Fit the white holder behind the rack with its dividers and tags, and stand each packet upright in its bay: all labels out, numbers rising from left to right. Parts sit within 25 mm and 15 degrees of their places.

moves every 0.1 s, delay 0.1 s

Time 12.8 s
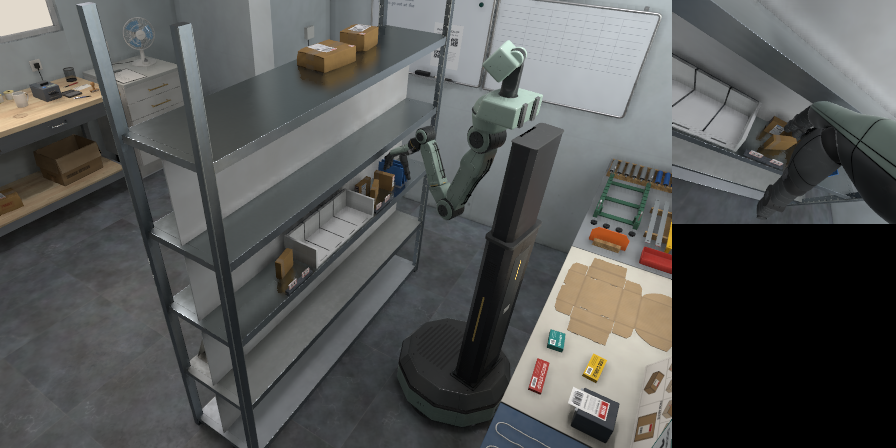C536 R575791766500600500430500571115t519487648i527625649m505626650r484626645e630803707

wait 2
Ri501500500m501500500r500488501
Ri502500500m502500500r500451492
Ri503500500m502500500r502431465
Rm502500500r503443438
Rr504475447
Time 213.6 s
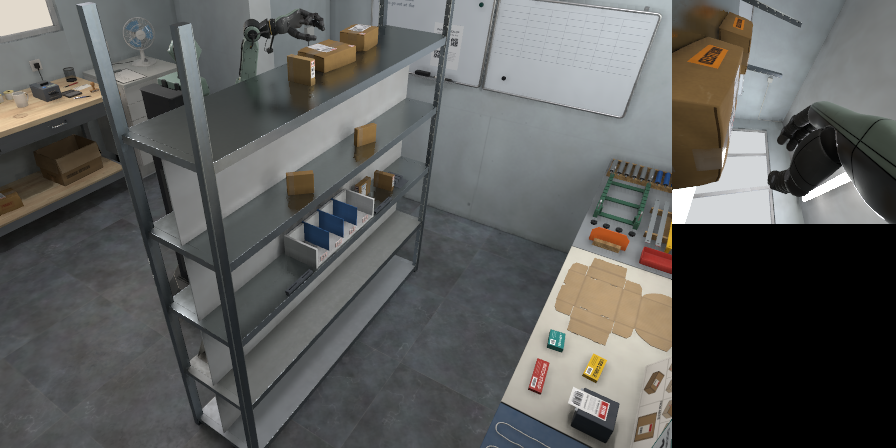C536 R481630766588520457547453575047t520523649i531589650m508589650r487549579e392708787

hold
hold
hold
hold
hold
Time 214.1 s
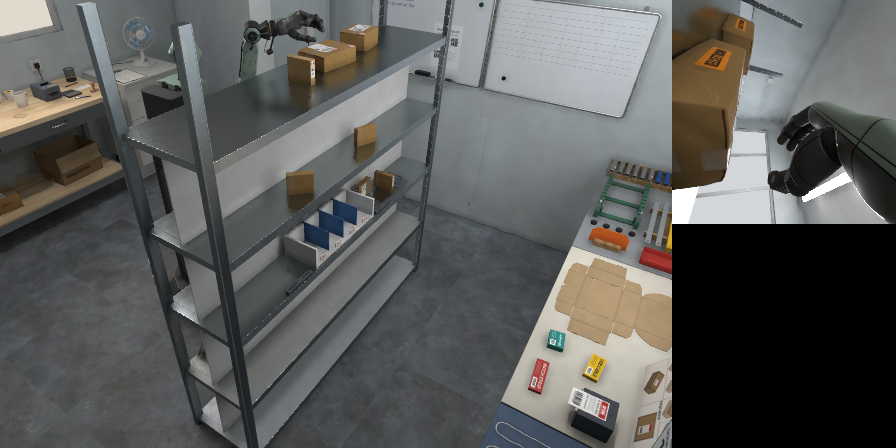C536 R481631767588520457547453575047t520523649i531589650m508589650r487549579e391709787

B503500500
B511500500
B520500499
R503501505500500500500 B529500499
B538500499
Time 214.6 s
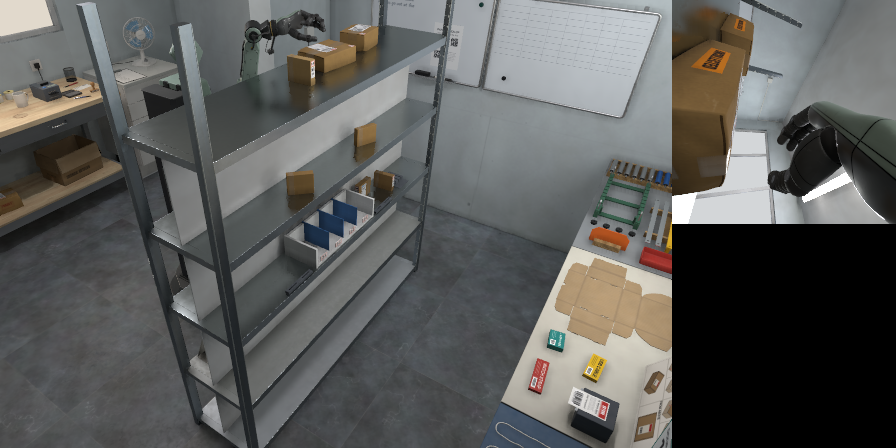C536 R482631769588520457547452575047t520523649i531589650m508589650r487549579e394709791

B545500500
B551500499
B555500499
B558500499
B560500499
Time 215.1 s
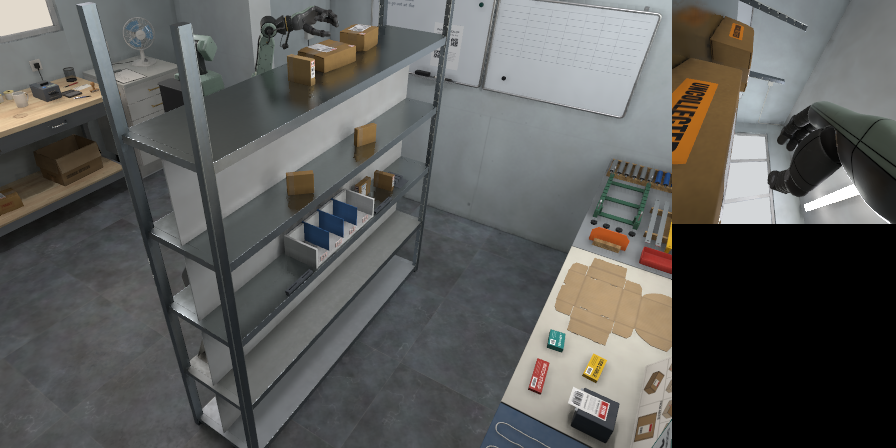C536 R497631791588520457547452574047t520523649i531589650m508589650r487549579e408709812

B559500499
B557500499
B553500499
B549500499
B542500500
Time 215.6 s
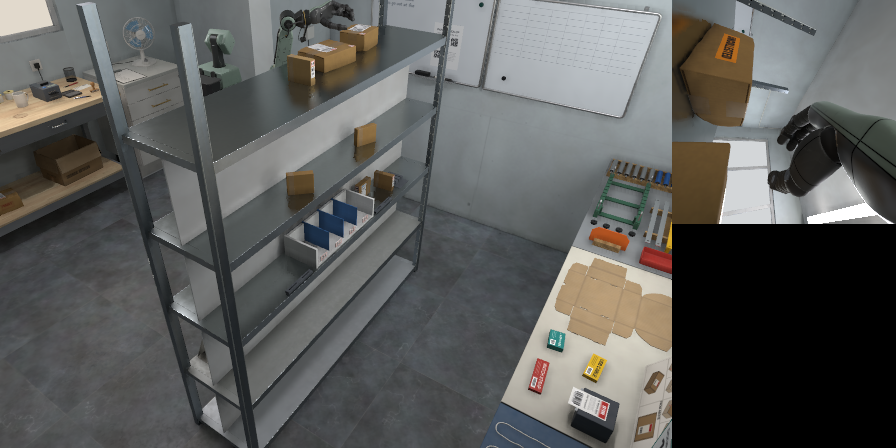C536 R514631818588520457547453574047t520523649i531589650m508589650r487549579e425709839

B534500500
B526500500
B517500499
hold
hold
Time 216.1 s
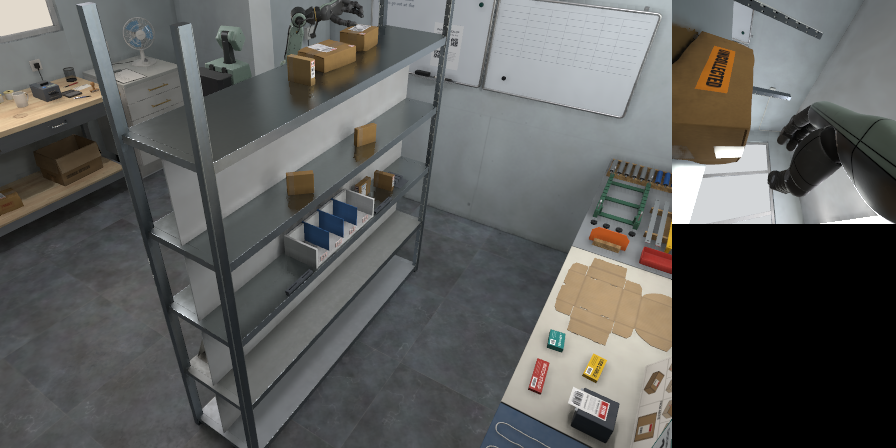C536 R524631832588520456548453574047t520523649i531589650m508589650r487549579e435709853

hold
hold
hold
hold
hold
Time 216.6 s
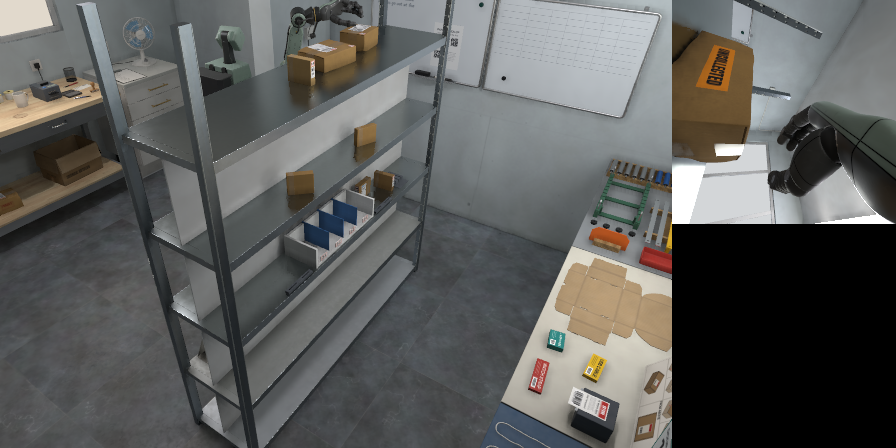C536 R523631831588520456547452574047t520523649i531589650m508589650r487549579e434709853

hold
hold
hold
R496506506502501499500
R491512511504503497500
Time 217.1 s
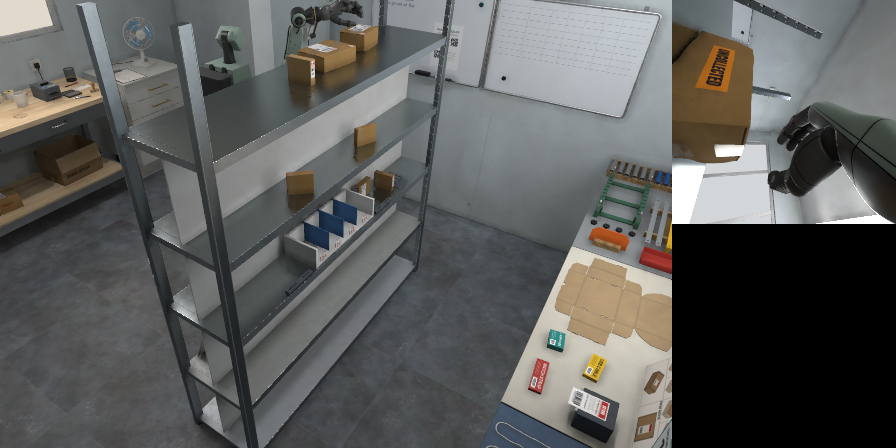C536 R523631831588520457547452574047t520523649i531589650m508589650r487549579e434709853

R483512516506505497500
R476508521506505497500
R471505524506505496500
R466504528507506496500
R462504531508507497500
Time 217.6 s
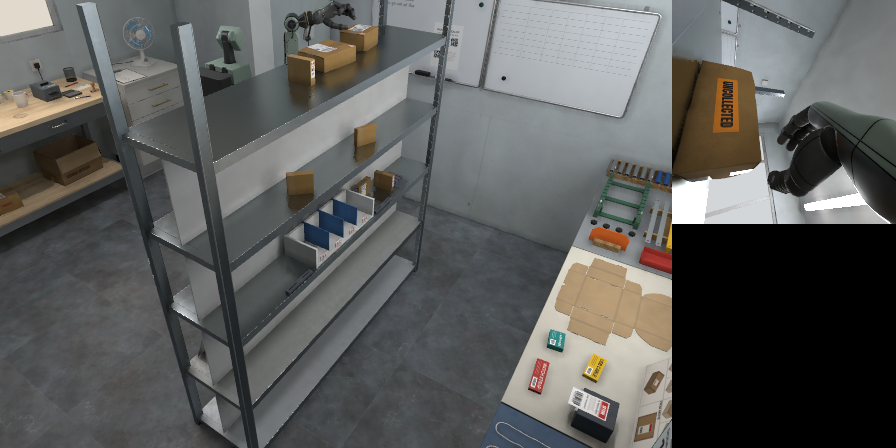C536 R513636840585518451549442565047t520523649i531589650m508589650r487549579e440724852

R459506533509509497500
R458509535510511497500
R460515535510512497500
R468523532509513499500
R476530528508513500500
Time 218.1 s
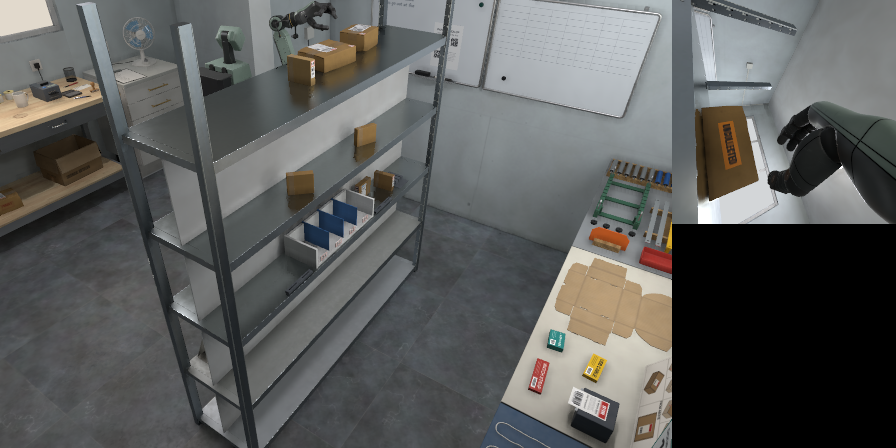C536 R491641858578521440554429545047t520523649i531589650m508589650r487549579e449730861

R485537523508513501500
R492541518507514502500
R497545516506515503500
R500550515506515504500
R503554514505514506500
